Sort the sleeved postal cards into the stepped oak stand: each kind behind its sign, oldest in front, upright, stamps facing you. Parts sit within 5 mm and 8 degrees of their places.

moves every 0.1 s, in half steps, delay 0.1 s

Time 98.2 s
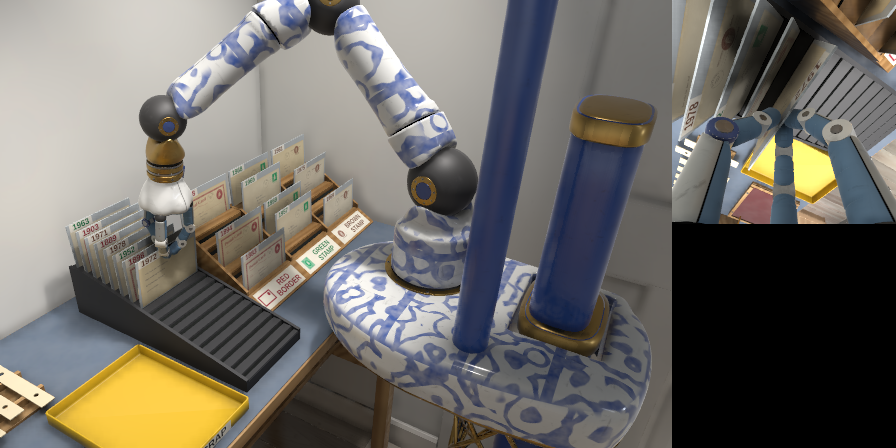C528 R431636468490599504587510452003t500488647i507504647m493504647e502532490

R518414530t500510495i488493493m511494493
R530412550499506497500
R538418563497516497500i488493493
R545430573497530497500
R552440577499546497500
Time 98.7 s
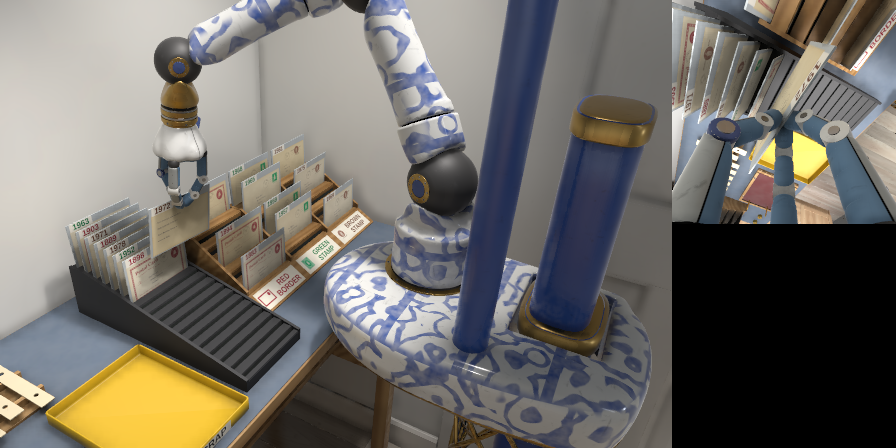C528 R438615479491600503583509446000t500490646i505503646m494504646e516523489

R559452582498564499500
R562462585498578499500
R565472588498586499500
R565478588498588499500
R566486587498586499500
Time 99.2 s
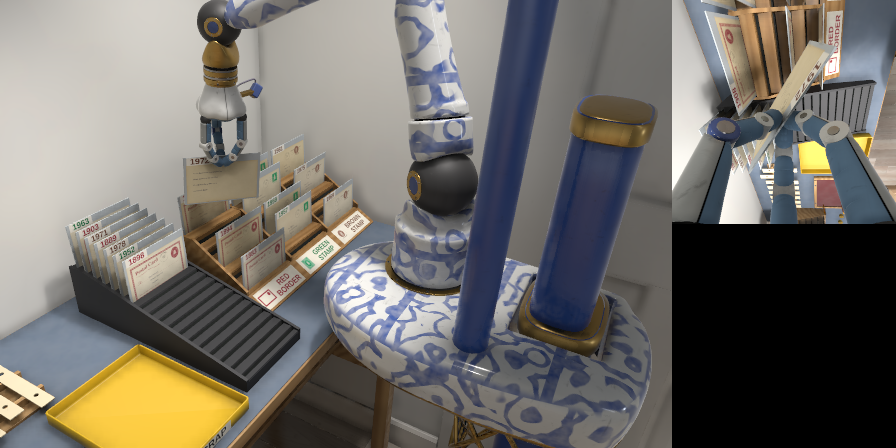C528 R453604501494600506534507406000t500490646i505503647m494504646e531516482

R567492589498588499500
R569496590498588499500
R569498590498588499500
R570502588500586500500
R567506589499588502500
